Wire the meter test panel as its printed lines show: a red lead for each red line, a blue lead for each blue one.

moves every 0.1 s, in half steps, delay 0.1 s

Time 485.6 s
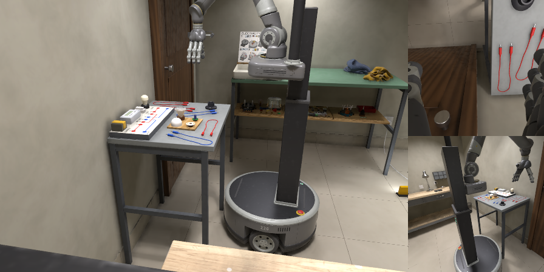C523 R491582749500600500470500405153t500408676i530590678m500590678r470590678e558457704

hold
B500500503
B500500510
B500500521
B500500531
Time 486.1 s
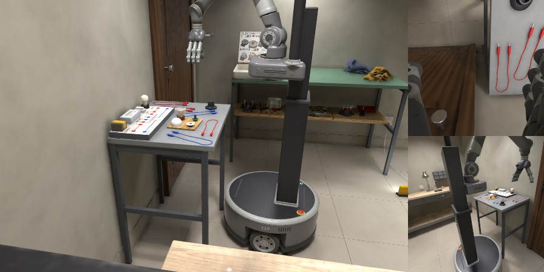C523 R489582747500600500472500404153t500408676i530590678m500590678r470590678e558457703

R500500497 B500500540
B500500549
R499500499 B500500557
B500500563
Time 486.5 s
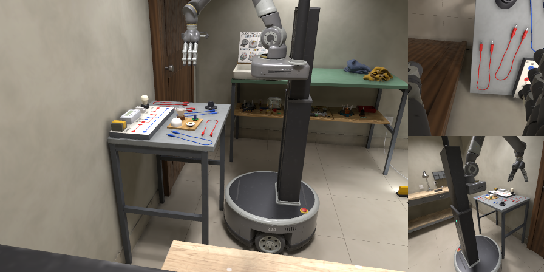C523 R481582730500600500485500401153t500408676i530590678m500590678r470590678e555457697

B500500568
B500500573
R500500497 B500500576
B500500577
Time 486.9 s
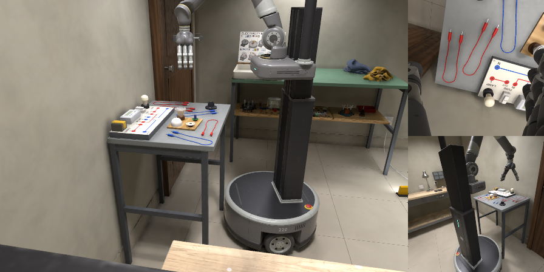C523 R472582702500600500507500400153t500408676i530590678m500590678r470590678e552457686

B500500578
B500500577
B500500574
B500500570
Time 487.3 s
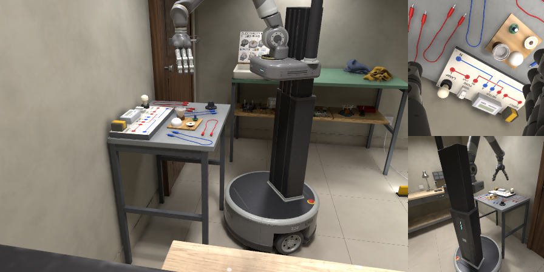C523 R470582665500600500533500406153t500408676i530590678m500590678r470590678e552457669

B500500565
R500498503 B500500559
B500500551
B500500543
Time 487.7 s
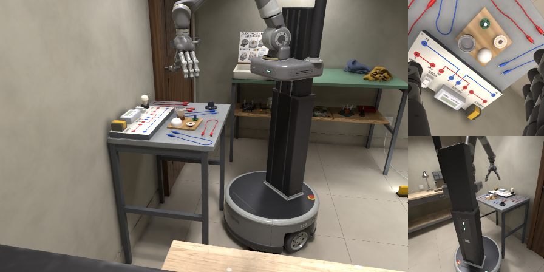C523 R474582642500600500549500413153t500408676i530590678m500590678r470590678e553457661

B500500535
B500500526
R499500501 B500500515
R498500504
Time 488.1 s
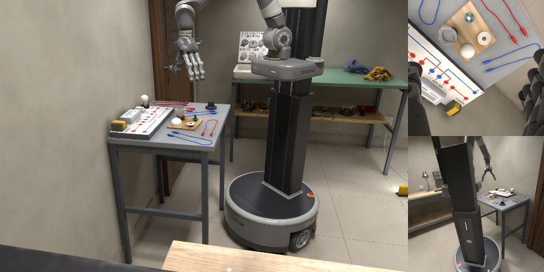C523 R478582630500600500557500418153t500408676i530590678m500590678r470590678e556457655

B500500501
B500500502
B500500504
B500500505
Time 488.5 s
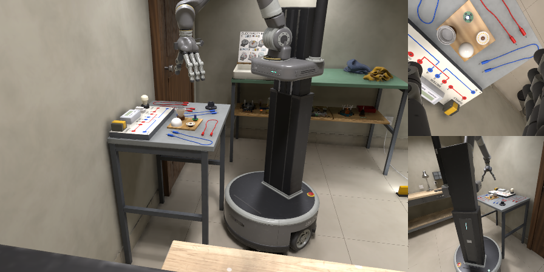C523 R479582629500600500558500418153t500408676i530590678m500590678r470590678e556457655

B500500506
B500500508
B500500510
B500500511
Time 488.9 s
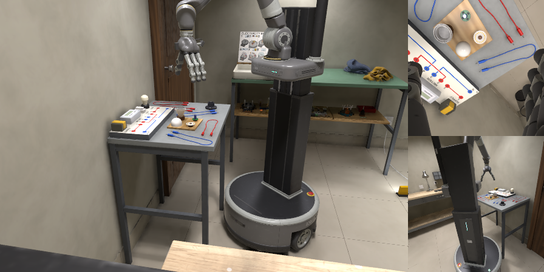C523 R480582626500600500559500420153t500408676i530590678m500590678r470590678e556457654

B500500512
B500500513
B500500514
B500500515
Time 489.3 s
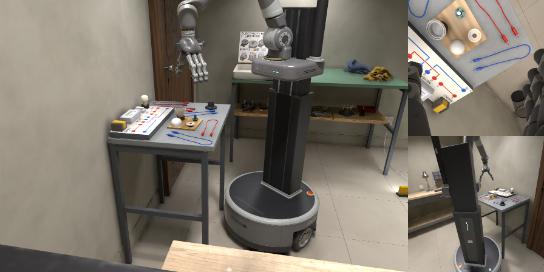C523 R482582622500600500562500422153t500408676i530590678m500590678r470590678e557457652

B500500515
B500500516
B500500516
B500500517
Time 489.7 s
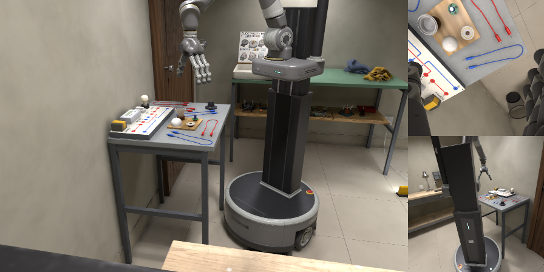C523 R485582616500600500566500425153t500408676i530590678m500590678r470590678e558457650

B500500517
B500500517
B500500517
B500500517
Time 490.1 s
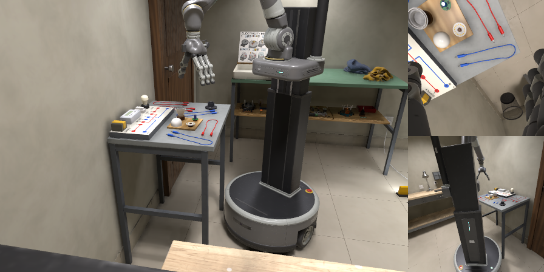C523 R488582609500600500570500429153t500408676i530590678m500590678r470590678e560457647

B500500517
B500500516
B500500516
B500500515
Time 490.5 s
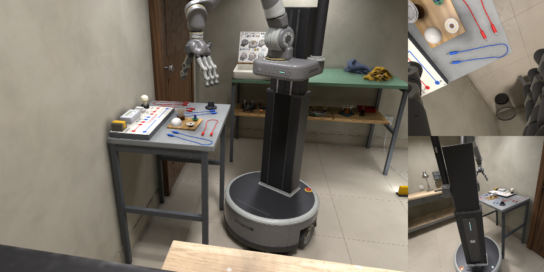C523 R492582603500600500574500432153t500408676i530590678m500590678r470590678e562457645

B500500514
B500500513
B500500513
B500500511
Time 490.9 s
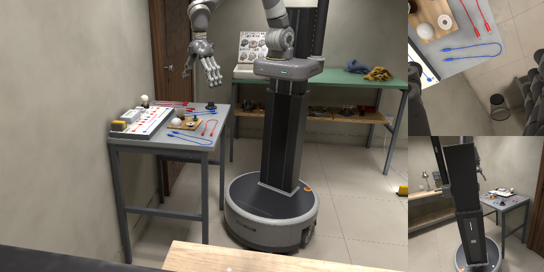C523 R495582598500600500576500436153t500408676i530590678m500590678r470590678e563457643

B500500510
B500500509
B500500508
B500500506
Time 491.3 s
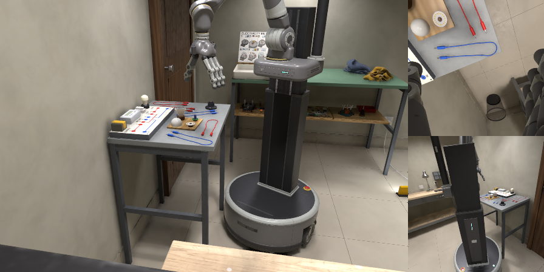C523 R498582595500600500579500438153t500408676i530590678m500590678r470590678e564457641

B500500504
B500500503
hold
hold
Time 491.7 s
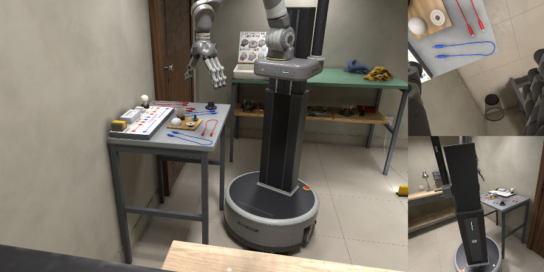C523 R499582593500600500579500439153t500408676i530590678m500590678r470590678e565457641

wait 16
B500500499
B500500492
B500500479
R499500501 B500500463
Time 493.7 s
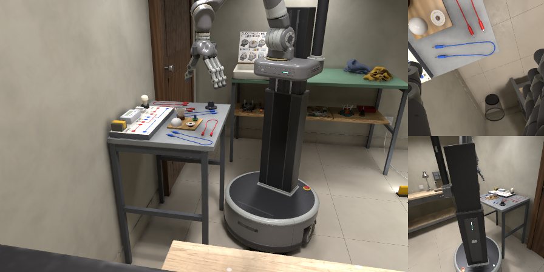C523 R498582594500600500579500438153t500408676i530590678m500590678r470590678e564457641

R497500503 B500500450
B500500441
R500500503 B500500435
B500500431
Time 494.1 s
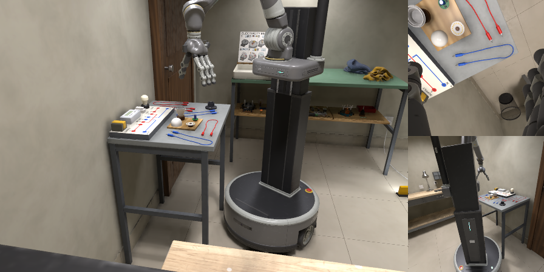C523 R487582611500600500569500428153t500408676i530590678m500590678r470590678e560457648

B500500430
B500500434
B500500441
B500500451
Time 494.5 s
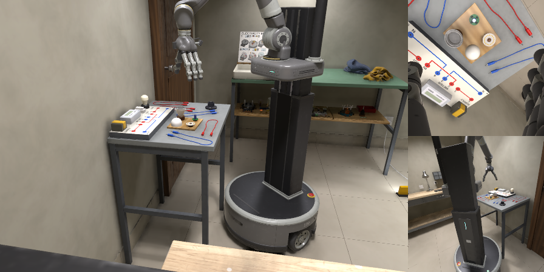C523 R476582638500600500552500415153t500408676i530590678m500590678r470590678e554457658

B500500463
R500500497 B500500477
hold
R502500496
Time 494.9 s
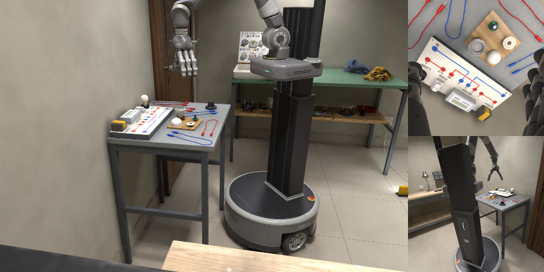C523 R472582654500600500541500409153t500408676i530590678m500590678r470590678e553457665

hold
hold
hold
Ri500501500r500501500
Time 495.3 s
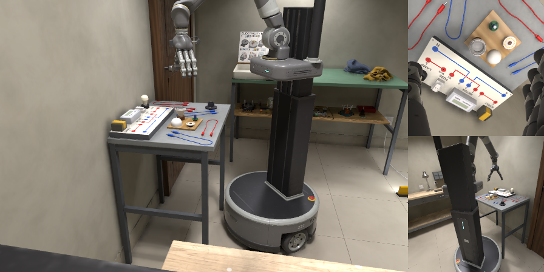C523 R472582654500600500541500409153t500408676i530590678m500590678r470590678e553457664

Ri500507497r500507497
Ri500517491r500517491
Ri500522487r500522487
Ri500517490r500517490
Ri500516489r500516489
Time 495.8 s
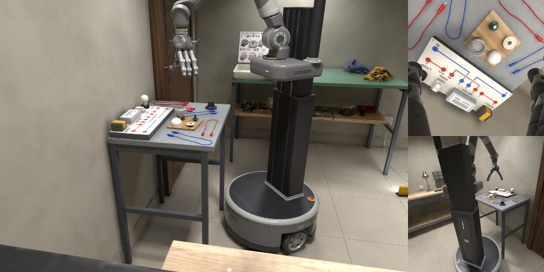C523 R472582654500600500541500409153t500407676i530605671m500590678r470605671e553457664

Ri500511492r500511492
Ri500509492r500509492
hold
R500500497500502500500t500505500m500495500
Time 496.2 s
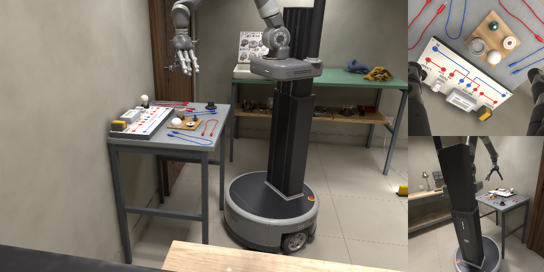C523 R472582654500600500541500409153t500407676i530622659m500590678r470622659e553457664

R499500487500508503500t500512500i500502499m500488500r500502499
R498500472500516503500t500511500m500489500
R496500446500528506500t500510499m500490499
R492500425501540510500t500508499m500490499
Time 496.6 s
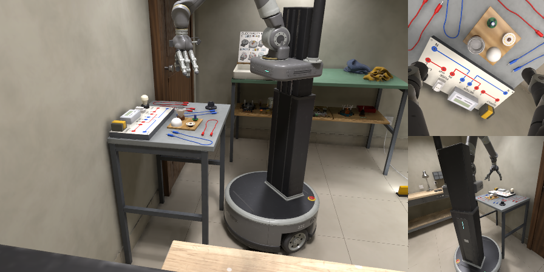C523 R472582650499600500535500406139t500417677i530626656m500579679r470626656e553457663

R488500406498550513500t500507500m500489500
R487500396497558514500t500507500m500488500
R487500394495560515500t500507500m500488500
R489498395494558517500t500507500m500488500
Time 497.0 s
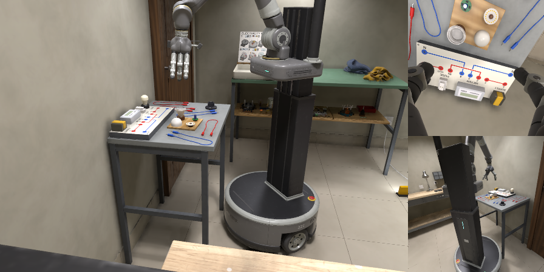C523 R469582631490600502498501400117t500426676i530625657m500566678r470625657e553458655

R491498401493554515500t500508499m500488500
R491500415493546513500t500508500m500488500
R492502439493534510500t500509500m500488495
R495500463496520507500t500509500m500488489
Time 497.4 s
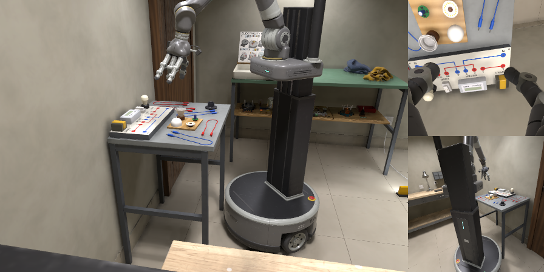C523 R466582607480598504455494411090t500436676i530625657m500549678r470625657e554461642

R498500483497510503500t500510499m500487483
R500500494t500510500m500489488
Rt500510499m500490493
Rt500512492m500490498
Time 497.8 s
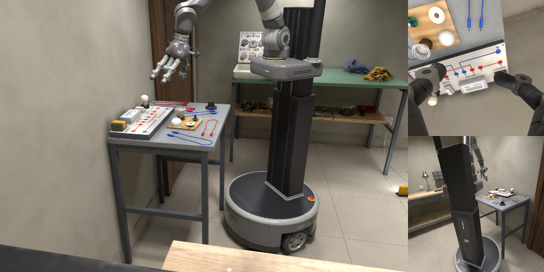C523 R465582604478598504449492415065t500445676i530625657m500534662r470625657e554461640

Rt500512487m500488499
Rt500512484m500495500
Rt500511489m500495500
Rt500509494
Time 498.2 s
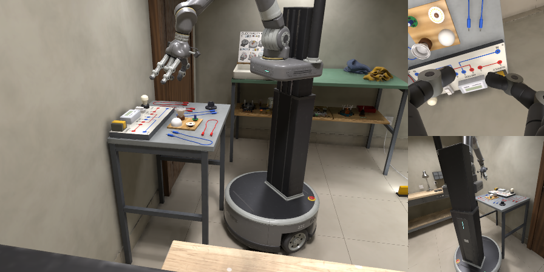C523 R465582604478598503449492414038t500461664i530625657m500522660r470625657e554461640

Rt500507498
Rt500505500
Rt500505501
R500502500t500506501
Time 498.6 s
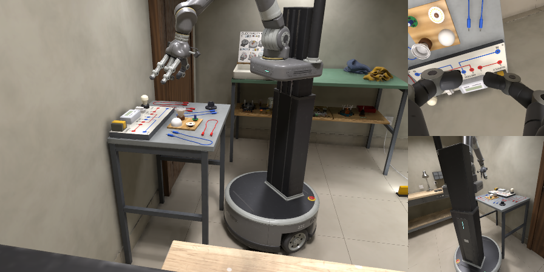C523 R465582604478598503449492414026t500471657i530625657m500520660r470625657e554461640

R500510500t500505500e503510497
R500520500t500502500e504520499
R500530500t500503498i500498501m500494497r500498501e503530500
R500536500t500503500i500499500m500499500r500499500e501536501
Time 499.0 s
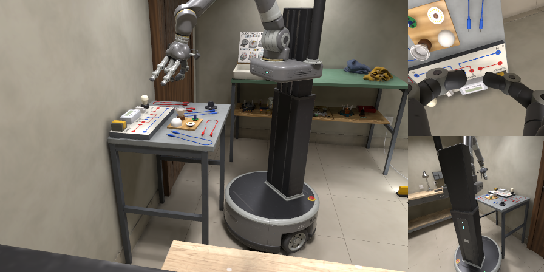C523 R465585604478598503449492414021t500476658i530625657m500520660r470625657e554464640

R500546500t500504498i500498502m500494497r500498502e500540500
R500550500t500501500i500502499m500503501r500502499e499542499
R500548500e499542499
R500540500t500500501m500504502e501540501
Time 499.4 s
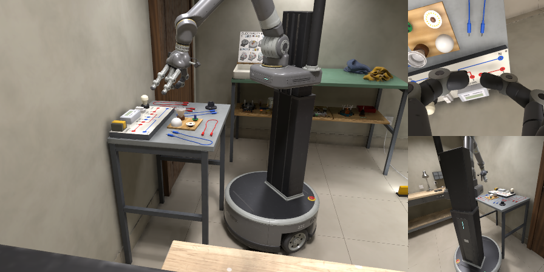C523 R465595604478598503449492414014t500479657i530624657m500516658r470624657e553473640

R501538501e504538502
R500540500e503538500
R500538500e501538501
R499538501e501538501
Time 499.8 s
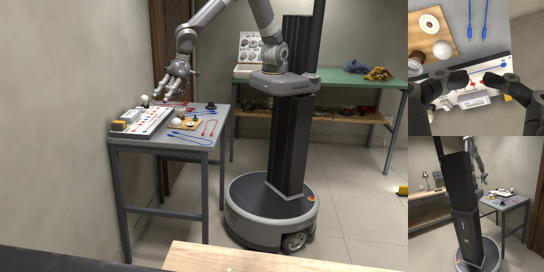C523 R465604604478598503449491414018t500479658i530624658m500519660r470624658e553482639

R499538501e501538501
R500540500e501538501
R500538500e501538501
R500538500e501538501
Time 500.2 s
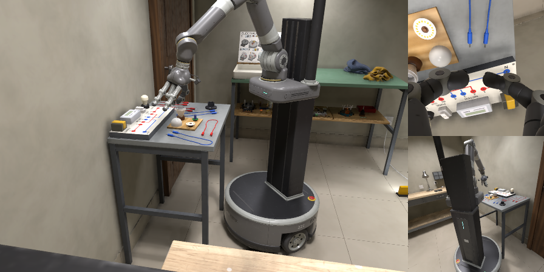C523 R465613604478598503449491414018t500479658i530624658m500519660r470624658e553491640

R500540500e501538499
R500538500e503538500
R500538500e503538503
R500540500e501540501
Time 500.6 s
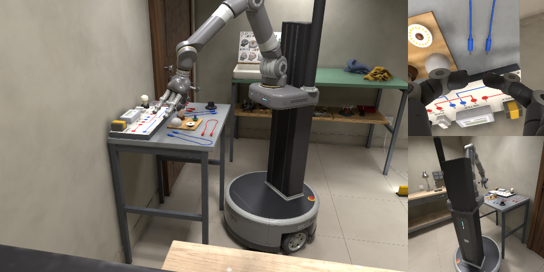C523 R465623604478598503449491414018t500479658i530624658m500519660r470624658e553502640

R500542500e501540501
R500542500e501540501
R500540500e503540500
R500538500e503540500
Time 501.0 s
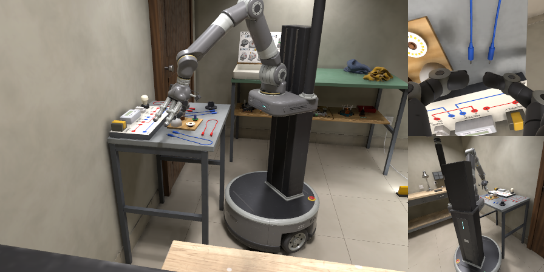C523 R465631604478598503449492414018t500479658i530624658m500519660r470624658e553509640

R500534500e503538503
R500528500e506536506
R500518500e506524503
R500508500e503508500
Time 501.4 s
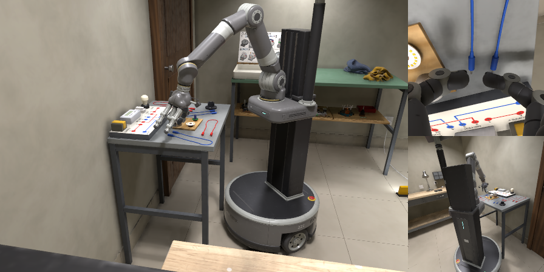C523 R465639604478598503449491414018t500479658i530624658m500519660r470624658e554518640

hold
hold
hold
hold
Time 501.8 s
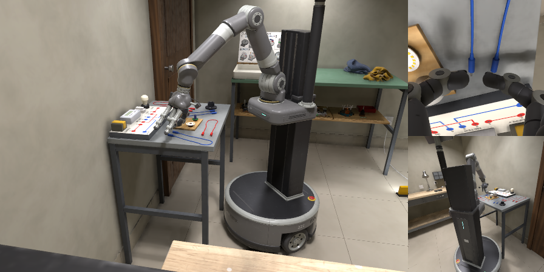C523 R465640604478598503449491414018t500479658i530624658m500519660r470624658e554519640

R503512500
R504522502500500503500
R506526500
R506524500
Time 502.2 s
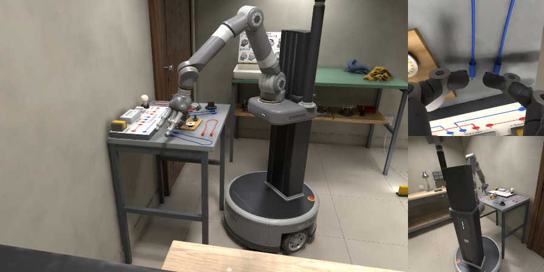C523 R466643604477597503449491414018t500479658i530624658m500519660r470624658e554519639

R503524500
R501524501
R500520503
R500514500
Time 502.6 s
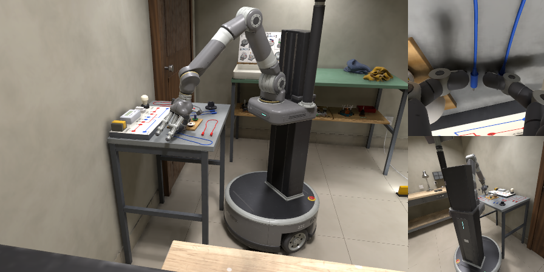C523 R467648604477597503449491414018t500479658i530624658m500519660r470624658e552520638

hold
R500500500
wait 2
Rt500505500m500496500
Rt500506500m500495500
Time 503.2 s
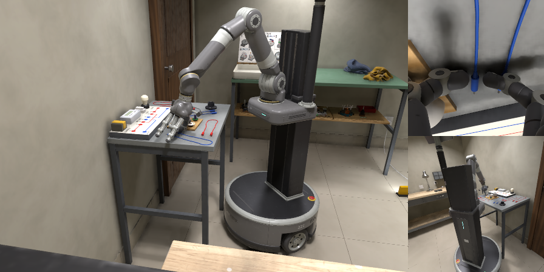C523 R467649604477597503449491414018t500479658i530624658m500519660r470624658e552521637

Rm500495500
Rt500504500m500495500
Rt500503500m500495500
Rt500503500m500495500
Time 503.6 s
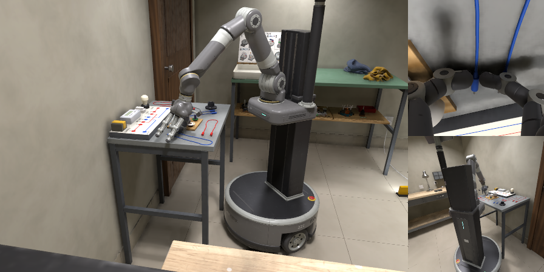C523 R467649604477597503449491414007t500484658i530624658m500514660r470624658e552521637

Rt500500499m500498498
Rt500501498i500498502m500495497r500498502
Ri500495504m500496497r500495504
Rt500504498i500494505m500495498r500494505
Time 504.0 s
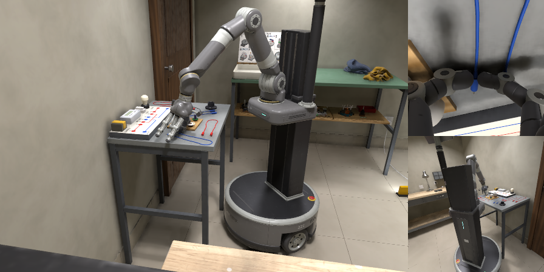C523 R466649604477597503449491414005t500484658i530623659m500512660r470623659e552521637

Ri500494505m500494497r500494505
Ri500492506m500493497r500492506
Rt500505498i500492506
Rt500505497i500494504m500492496r500494504
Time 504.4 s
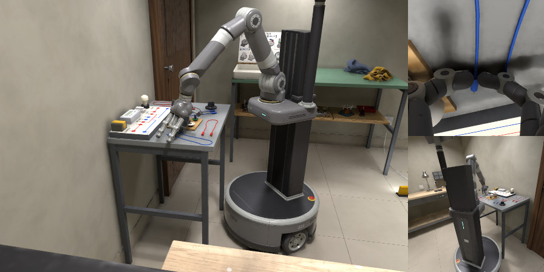C523 R467649604477597503449491414005t500484658i530614666m500512660r470614666e552521637

R500502500i500493504m500491496r500493505
Ri500494504r500492505
Ri500492505m500492496
R499496501500498497500t500507496i500494504m500489494r500499501
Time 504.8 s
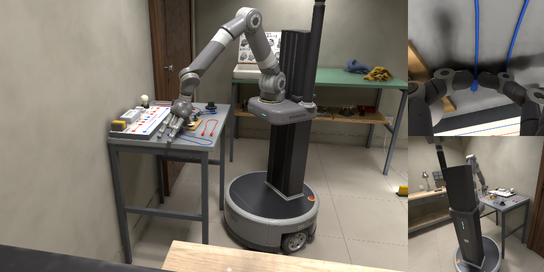C523 R466649604477597503449491414004t500484658i530609669m500512660r470605672e552521637

R494488500500496494500t500508496i500497502m500488494r500499500
R484472498499492487500t500509495m500487493r500501499
R473454495496486476500t500508495i500499500m500488493r500502499
R462452495492480466500t500509495i500499501m500486492r500497501
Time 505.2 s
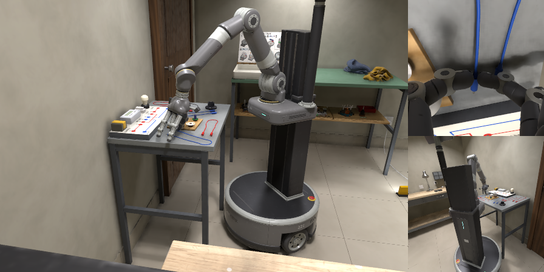C523 R464644603484599501453493412004t500485658i530605672m500512660r470605672e550521639

R455466493490476460500t500510494i500497501m500485491r500497501
R452476490488474459500t500511494i500498501m500484491r500499500
R455488490487474460500t500511493i500500499m500483490r500496502
R458502493484478463500i500497501r500494503
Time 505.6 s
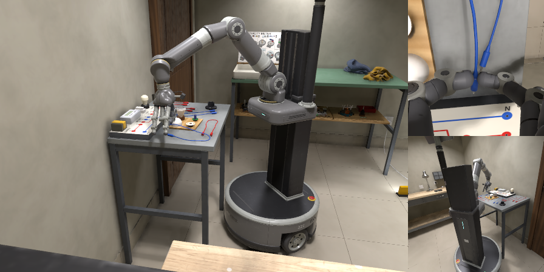C523 R455637602514599493469498405004t500485658i530602673m500512660r470603672e533531643

R466512493485484470500i500496502
R477518497491490481500i500494503r500496502
R490514498496494490500
hold
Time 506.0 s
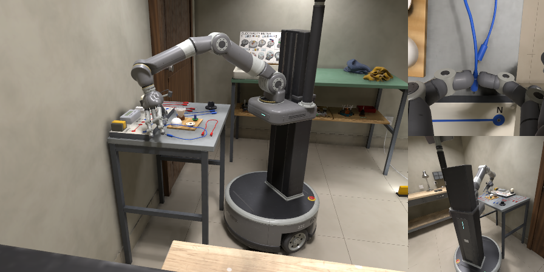C523 R450639601533594488479495402004t500485658i530598675m500512660r470597676e517548644

Ri500497501r500498500
hold
hold
hold
